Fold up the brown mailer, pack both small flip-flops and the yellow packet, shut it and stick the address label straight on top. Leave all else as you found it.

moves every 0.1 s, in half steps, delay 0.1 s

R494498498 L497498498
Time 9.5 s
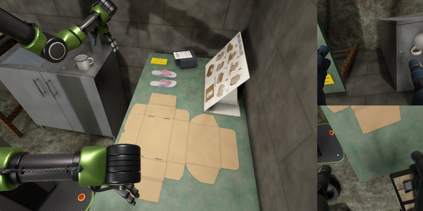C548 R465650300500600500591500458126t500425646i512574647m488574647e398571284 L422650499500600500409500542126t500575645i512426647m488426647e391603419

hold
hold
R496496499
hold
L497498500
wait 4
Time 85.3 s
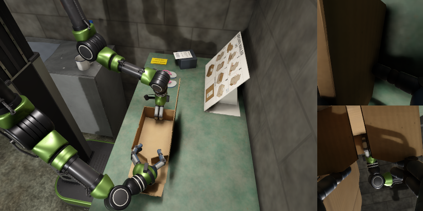C548 R490680348512523597402489515062t500460641i512539643m488540642e405618332 L501699404494591459516542589004t500511623i512490629m488490629e426617442

hold
L497530490t500487496i500512494m500512494
hold
Lt500487495m500512493
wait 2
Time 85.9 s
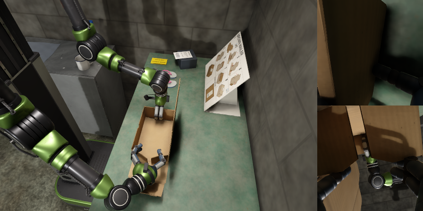C548 R490680348512523597402489515062t500460641i512539643m488540642e405618332 L501699404494591459516542590004t500511622i512490629m488490629e426617442

Lt500488496i500511494m500512494
Lt500491499i500509496m500509496
Lt500493501i500507497m500507497
Lt500494502i500506498m500506498
Lt500495502i500505498m500505498
Lt500496503i500504499
Lm500504499
Lt500496503
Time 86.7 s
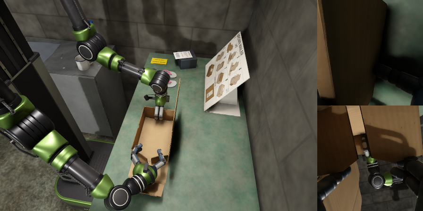C548 R490680348512523597402489515062t500460641i512539643m488540642e405618332 L501699403494591458516542589005t500512624i512490629m488490629e426617442

Lt500496502i500503499
Lt500496502m500503499
Lt500497501
Lt500497502i500502500m500502500
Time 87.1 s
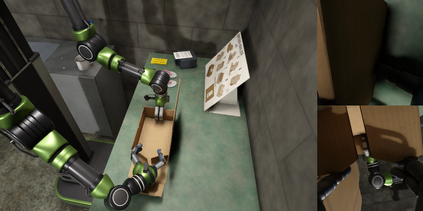C548 R490680348512523597402489515062t500460641i512539643m488540642e405618332 L501699403494591458516542589006t500513625i512490629m488490629e426617442

L496528495492502504500t500498502
L497528498496502505500t500497502
L497528500500502503500t500497502i500502500m500502499
L496526502503500502500t500498502i500501500
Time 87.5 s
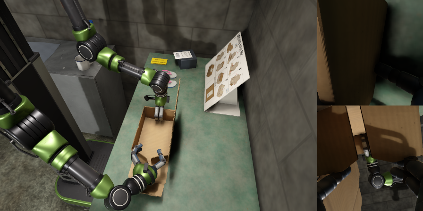C548 R490680347512523597402489515062t500460641i512539642m488540642e405618332 L501700403494591460517541590007t500513626i512490630m488490630e426617442

L496526502502500504500t500499502m500501500
L497524500499500504500t500500502i500501500
Li500499500m500499500
Lt500500502
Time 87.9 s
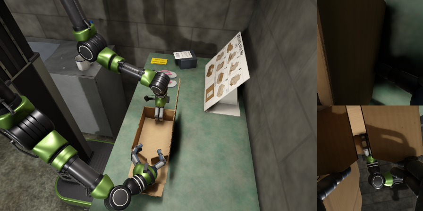C548 R490680347512523597402489515062t500460641i512540642m488540642e404618332 L501700403495592462517538591007t500514627i512489630m488489630e426617442

hold
Lt500500501
Lt500500501
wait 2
L494524501
L496526499495500504500
L496528499t500500501
hold
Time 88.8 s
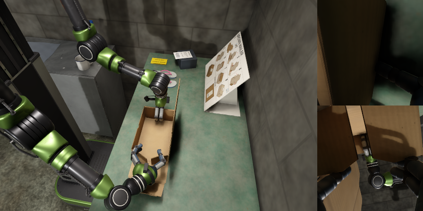C548 R490680347512523597402489515062t500460641i512540642m488540642e405618332 L501701403495592462517539591010t500515629i512488630m488488630e427617442

L494528501494502505500
L494522501
L496508502496502505500t500499500
L496494502498500503500t500501500i500499500m500499500
L496480502500500503500t500502500i500497500m500497500
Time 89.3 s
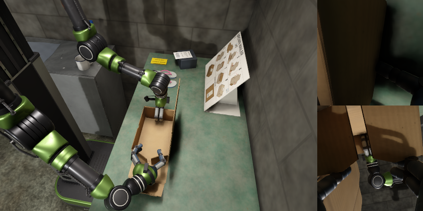C548 R490680347512523597402489515062t500461641i512540642m488540642e404618332 L501700403494592462517539591011t500516629i512487630m488488630e426617442

L498468503504500501500t500500499i500499500m500499500
L498468503514500498500t500501500i500498500m500498500
L499476502522500497500t500506500i500493500m500493500
L500486500529500494500t500515501i500485500m500484500
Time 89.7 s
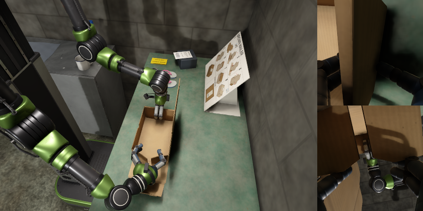C548 R491680347512523597402489515061t500462640i512540643m488540642e404618332 L501696404494595468517532593017t500519629i512484630m488485630e425618442

L501490498532500494500t500505500i500494500m500494500
L500494497535500493500t500509500i500490500m500490500
L500494497532500494500t500507501i500491501m500491501
L500496497522500497500t500507502
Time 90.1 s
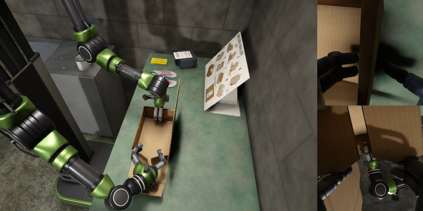C548 R491680347512523597402489515061t500462640i512540643m488540642e404618332 L501694404498599487518514597042t500531629i512471631m488472631e427617438

Lm500495501
hold
hold
R496502505 L500472500497500500500t500499498i500502499m500502499
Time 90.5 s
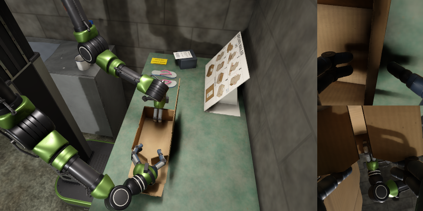C548 R491680347512523597402489515061t500462640i512540643m488540642e404618332 L501694404498600492518509598050t500534631i512467631m488467632e428616437

R498490503 L499446502493500500500t500497499
R495474494 L499440502t500491497i500507498m500507498
R494460481498502496500t500498501i500501500 L496450505t500498499i500502499m500502499
R490450473476514482500t500498501i500501501m500501501 L498462503497500500500i500501500m500501500
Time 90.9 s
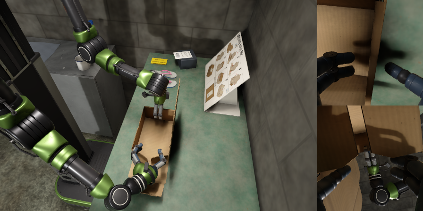C548 R490677346512523596402489515064t500459641i512540643m488540642e402618333 L501686404499599489518511598039t500528629i512472630m488472630e426617439

R490446470453526466500t500498502i500502502m500502502 L498468503497500498500t500502501
R489450472440522443500t500496504i500504504m500504504 L497472500
R491460476439508425500 L494472498497500498500t500499500i500501500m500501500
R495472479437492414500t500497502i500503502m500503502 L496472492496500499500t500497499i500502500m500502500
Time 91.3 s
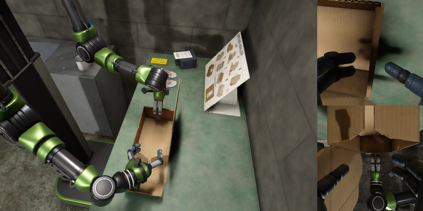C548 R489669341531544584405522524072t500455645i512544646m488544646e387619342 L501680404500599487518513598042t500530629i512471630m488471630e425617440

R498482479435482413500t500498501 L498474489494500498500t500498500i500501500m500501500
R501486478434474414500t500498500i500502500m500502500 L496476485493500500500t500496499i500503500m500503500
R498488479432470417500 L494478481493500500500t500499500i500501500m500501500
R497488478429468418500t500498500i500502500m500502500 L491480478493500500500t500496499i500503499m500503499
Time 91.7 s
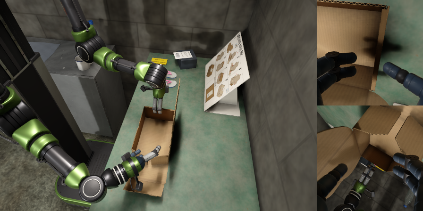C548 R489667337546554570428569495076t500453645i512546647m488546646e385619344 L500676401500599483518516597036t500527629i512473630m488473630e424618440

R495490476427466421500t500498500i500502500m500502500 L492484477493500500500t500499501i500501501m500501501
R496490475424462424500t500498500i500502500m500503500 L491488476493500500500t500497500i500502500m500503500
R499492474423460429500t500498500i500502500 L492492474492500501500t500500501i500501501m500501501
R500494473421458432500t500498500i500502500m500502500 L493496472490500500500t500497499i500502499m500502499
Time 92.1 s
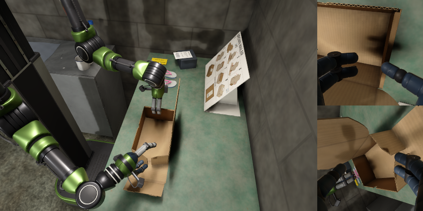C548 R489665333559558556469580449081t500451645i512548647m488549646e387619343 L499674397500598479518520596032t500524629i512475630m488476630e424618439

R499494472420456436500t500498500i500502500m500502500 L493500472490500500500t500500501i500502500m500502500
R499496472418454439500t500498500i500503500m500502500 L491504471489500502500t500498500
R497496470416452443500t500498500m500502500 L490506473490500503500t500500501
R498498469415450447500t500498500i500502500m500502500 L492508474490500503500t500497499i500502500m500502500
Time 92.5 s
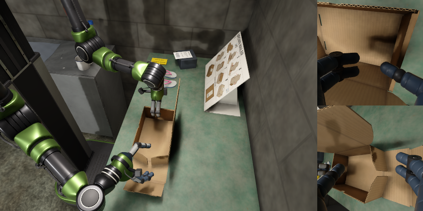C548 R490665327567559545512551415085t500448645i512551647m488550646e389619341 L498674392500596474518526595029t500523629i512477630m488477630e424617439

R498500469415448450500t500498500i500502500m500502500 L493510475489502502500t500499500
R498500469414446454500t500497500i500502500m500503500 L493512475489502502500t500498499
R497502468413442456500i500502500 L492514477489500502500t500500501i500501500
R497502468414440459500t500498500i500503500m500503500 L494516478489500504500t500499500m500501500
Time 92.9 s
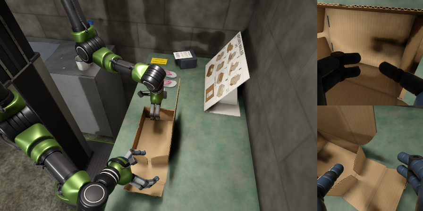C548 R490665321572559537547497412090t500446645i512553647m488553646e391619339 L497676387498595468518532593026t500521629i512479630m488479630e424617439

R498504466414438461500t500498500 L494518478489500504500i500501500
R498504466416434465500t500498500i500503500m500502500 L494520481488500503500t500498499i500502500m500502500
R498506466418432467500t500497500m500502500 L494522481489500502500t500499500i500501500
R495508466419428468500i500503500m500503500 L495524484488500503500t500498499i500501499
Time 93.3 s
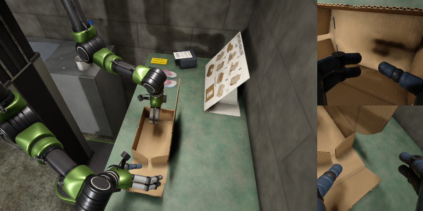C548 R489666315572560535568448448095t500443645i512556647m488555646e392619339 L497680383496592462517538591023t500520629i512480630m488480630e425617438

R495510466421426469500t500498500 L496524485489500504500t500500501i500501501
R494512468425422470500t500498500i500503500m500503500 L496524485489500504500
R494512468428418469500t500497500 L497524488490500503500
R493512470433414470500t500497500i500502500m500503500 L497526488490502503500
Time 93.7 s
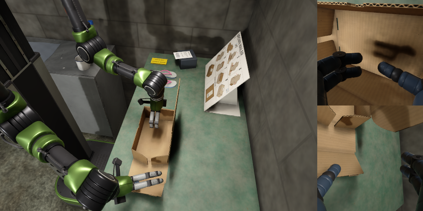C548 R489668310567562539565425508101t500441646i512559647m488559647e392619339 L496684381494590457516544588022t500520630i512481631m488481630e426617438

R491512471438412469500t500497500i500503500 L497528490489502502500
R490514473444410468500m500503500 L499528492489500502500
R489516474451408466500t500497500i500503500m500503500 L498528493490500503500
R487522473472410474500 L499528494490500503500
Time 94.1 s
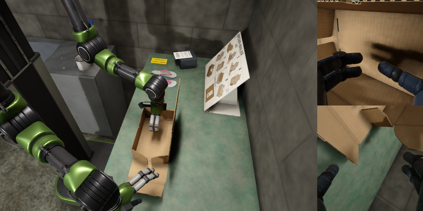C548 R488671305556565551532426560107t500437646i512561647m488562647e392619339 L496689379492587451516549586022t500520630i512481631m488481630e426617438

R485526474498416486500 L499528494492500504500
R481530476528432509500 L500522497
R476532482551446528500 L500512497
R477524491552462534500
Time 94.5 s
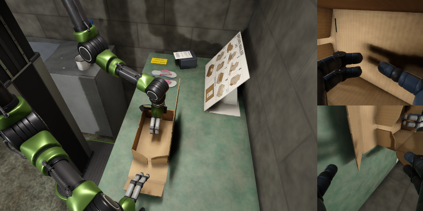C548 R484676302529559576505420560110t500436646i512563647m488563647e405617327 L496693378491585448515553584022t500520630i512481631m488481630e428617437

R484510495535478523500
R490502500516490512500
hold
R496496505
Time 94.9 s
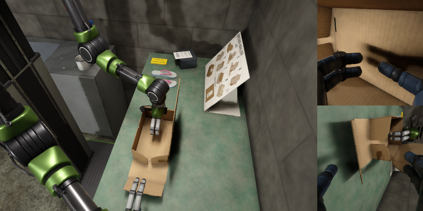C548 R482677301516548586508412547110t500436646i512563647m488563647e413614319 L496693377491585448515552584022t500520630i512481631m488481630e428617437

hold
hold
hold
R500522510507500498500 L500518500
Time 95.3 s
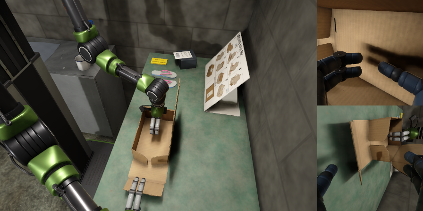C548 R482677301516548586509412547110t500436646i512563647m488563647e413613319 L496693378491585448515552584022t500520630i512481631m488481630e428617437

R502542524515500496500 L499536502
R504542545524500495500 L499542502
R509526562529502494500 L499534502
R513512574529502494500 L499522502
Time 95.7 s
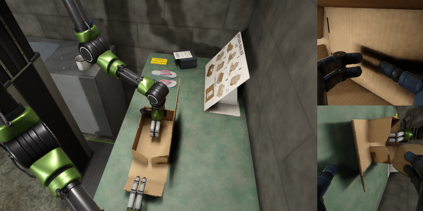C548 R483683307516537591507407537110t500436646i512563647m488563647e416612317 L496699377491585448515553584021t500519629i512481631m488481630e429616436

R513504579526500495500 L498516503
R513500577522500497500 Lt500503502
R512498571518500496500 Lt500505503
R510498560 Lt500506504
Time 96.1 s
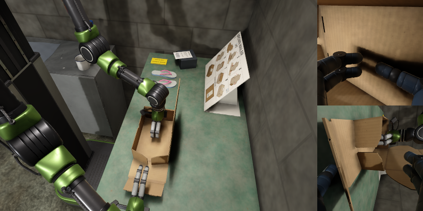C548 R485683320517524596504403523110t500435645i512563647m488563647e417612319 L496700378491585449515552584018t500516626i512481631m488481630e430616436

R508494550507500498500 L496508499t500508505
R508484540508500499500 L496508499497502500500t500509505
R505470534510500500500t500503501 Lt500510506
R504454528511500498500 Lt500510506
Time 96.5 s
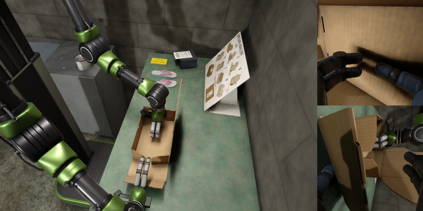C548 R487681327517519597503402519112t500433645i512563647m488563647e416614322 L496700378491585449516552584018t500516627i512481631m488481630e430616436

R504446525512500497500t500504501 Lt500511507
R504446525515500496500t500505501 Lt500512507
R504454525517500497500t500503501i500498500m500498500 Lt500513507
R504466525518500496500t500508502i500497501m500495501 Lt500513507
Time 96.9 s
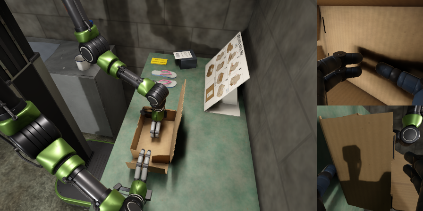C548 R487673331518512598502401512111t500434645i512562647m488562647e413615324 L496699378491585449516552584019t500517627i512481631m488481630e430616436

R504478525518500496500 Lt500514507
R505490524520500497500i500497500
R505498521520500497500m500498500 Lt500515508
R504506518518500496500t500505501i500498500m500498500 Lt500516508
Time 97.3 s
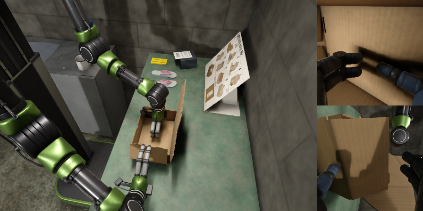C548 R488670335518501598500400501102t500439646i512558648m488558648e414614324 L496699377491585449516552584020t500518628i512481631m488481630e430616436

R501510516517502497500t500506500i500498500m500497500
R502514514514502498500t500506500i500496500m500496500 Lt500516507
R502514511510500497500t500506500i500495500m500495500 Lt500517507
R503514510506500499500t500507500i500493500m500493500
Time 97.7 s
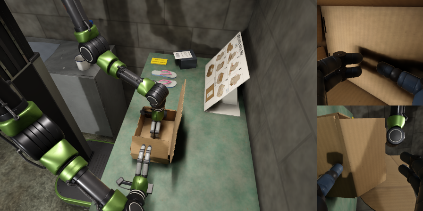C548 R488672337518492598499400492090t500447647i512555648m488554647e417613322 L496699377491585449516552584020t500518629i512481631m488481630e430616436

R501514508t500508500i500493500m500493500 Lt500518507
R502512511t500509500i500492500m500492500
R503512517t500510499i500491500m500491500
R503510520t500511498i500490499m500490499 Lt500518508
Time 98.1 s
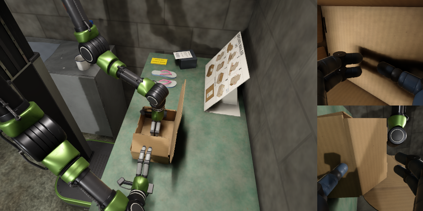C548 R489674338518491598498400491072t500456646i512546647m488544647e419612321 L496699377491585449516552584021t500519629i512481631m488481630e430616436

R505510521t500513498i500488499m500488499 Lt500519508
R504510518t500512498i500489498m500489497
R502512514t500509498i500492499m500492497
R502512511t500507498i500495499m500495497 Lt500519507
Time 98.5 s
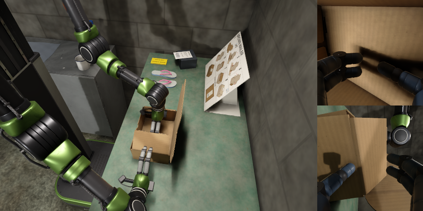C548 R489676340518491598498400492046t500469644i512533646m488531645e420612322 L496699377491585449516552584021t500519629i512481631m488481630e430616436

R502512511t500506498i500496499m500497498
R502512511t500505498i500496498m500497498 Lt500519507
R501510508t500504498i500497498m500498498 Lt500520507
R500508507t500503498i500497498m500498498
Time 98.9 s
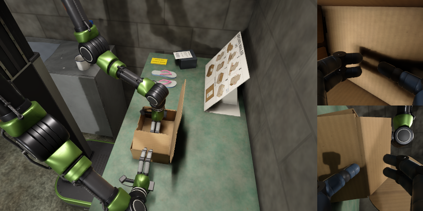C548 R489678341518491598498400492035t500476641i512528644m488527642e422611321 L496699377491585449516552584022t500520629i512481631m488481630e430616436

R501504506t500502498i500498498m500498498
Rt500502497i500498497m500498497
Rt500502497i500498497m500498497
Rt500503497i500498497m500498497
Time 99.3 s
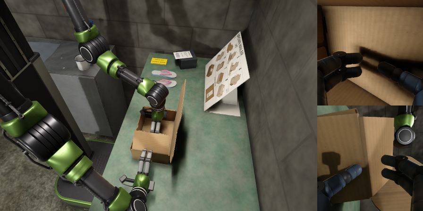C548 R489679342518491598498400491029t500479637i512525641m488524639e422611321 L496699377491585449516552584022t500520629i512481631m488481630e430616436

Rt500510489i500486485m500485486 Lt500520507
Rt500514483i500485484m500485486
Rt500497495i500500494m500500496 Lt500521507
R503500502t500490502
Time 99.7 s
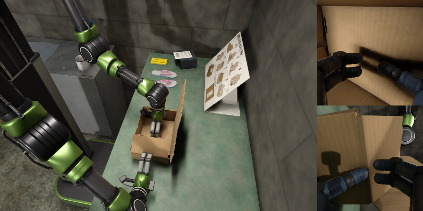C548 R489679342518491598498400491006t500489624i512512627m488512627e422611321 L496699377491585449516552584022t500520629i512481631m488481630e430616436

Rt500486506i500507504
Rt500491504
Rt500494502
hold
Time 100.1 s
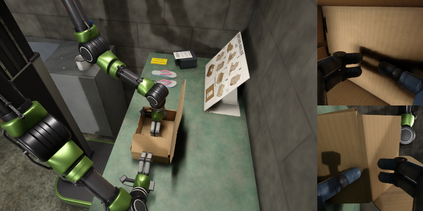C548 R489679342518491598498400491026t500476630i512519631m488519630e423611320 L496699377491585449516552584022t500520629i512481631m488481630e430616436

Rt500498501
Rt500500501
R501500506492500501500t500501501
R503498510478498503500t500502500
R502496514465498507500t500502500 Lt500521508
R504494515457500508500t500502500
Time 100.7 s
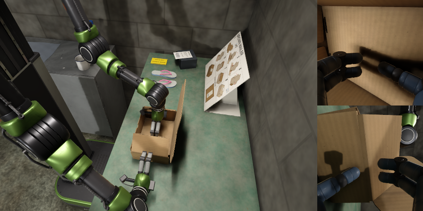C548 R490679342518499598500400499026t500477630i512519631m488519630e418614324 L496699377491585449516552584022t500520629i512481631m488481630e430616436

R503496517454502508500t500502500
R504498515454502508500t500502499
R504500515454500508500t500502499 Lt500521507
R505502514454500508500
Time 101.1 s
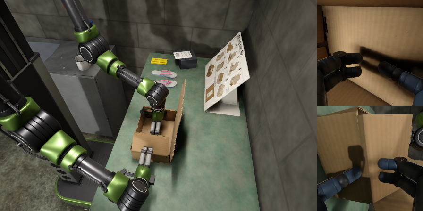C548 R490679344518525595505403525024t500478630i512519631m488519630e408617332 L496699377491585449516552584023t500520630i512481631m488481630e430616436

R503504512454500508500
R503506512454500508500
R503508512454500508500
R503510512454500508500
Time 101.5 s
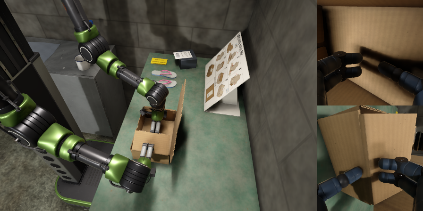C548 R490680346516551585509414550023t500480629i512520631m488519630e404618336 L496699377491585449516552584023t500521630i512481631m488481630e430616436

R503514512454500508500
R502520511453500510500 Lt500520507
R503528510458500509500i500498500
R501538508464500508500i500498500m500500501
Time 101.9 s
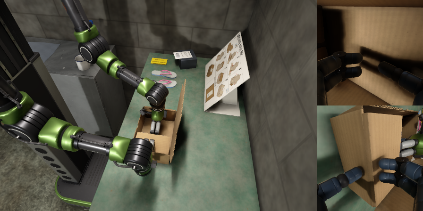C548 R490683347513572568513431571024t500480629i512520630m488520630e402618338 L496699377491585449516552584023t500521630i512481631m488481630e430616436

R501538508467500508500t500495500i500503500m500504501
R503528510467500508500i500504500m500505501
R503516512465500507500t500491500i500508500m500509501
R503508512465500507500t500495500i500506500m500507500
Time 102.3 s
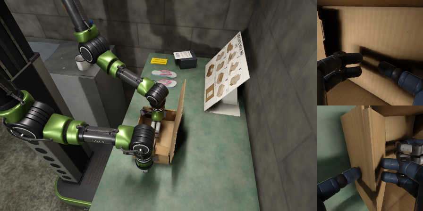C548 R491688348510585553515447583033t500475629i512525631m488525631e403618340 L496699377491585449516552584022t500520630i512481631m488481630e430616436

R503510510465500507500t500499500i500502500m500503500
R502514507465500507500
R502524504465500507500m500497500
R500534503467500508500i500497499m500497499
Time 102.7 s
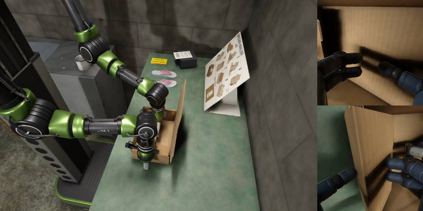C548 R491689349507594534517465592040t500473629i512529631m488530631e406618342 L496699377491585449516552584022t500520630i512481631m488481630e430616436

R500540503471500506500m500496499
R500540503479500505500i500497500
R498536499485500504500t500505500i500501501m500501500
R499526494489500502500m500501500
